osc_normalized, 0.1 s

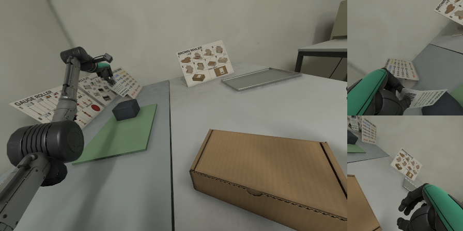R 572 -115 903, 36 22 -91, 78 46 42, 11, tips 15 34 124, 23 60 125, 6 60 126, -10 40 66, -21 39 59. L 754 654 948, 30 30 -90, -84 -36 -40, 0, tips 15 -44 122, 17 -52 124, 6 -45 63, -10 -43 56, -22 -41 51. Base. Head 29 2. Camera 306 44 1033, 74 49 -46, 43 -87 -24

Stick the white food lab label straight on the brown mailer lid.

[0.000, 0.000, 0.000, 0.000, 0.000, 0.000, 0.78, 0.000, 0.000, 0.000, 0.000, 0.000, 0.000, 0.000, 0.000, 0.000, 0.000, 0.000, 0.000, 0.000, 0.000, 0.000, -0.009, -0.006, 0.023, -0.008, 0.007, -0.002, 0.99, 0.000, 0.000, 0.000, 0.000, 0.000, 0.000, 0.000, 0.000, 0.000, 0.000, 0.000, 0.000, 0.000, 0.000, 0.000, 0.000, 0.000, 0.000, 0.000, 0.000]
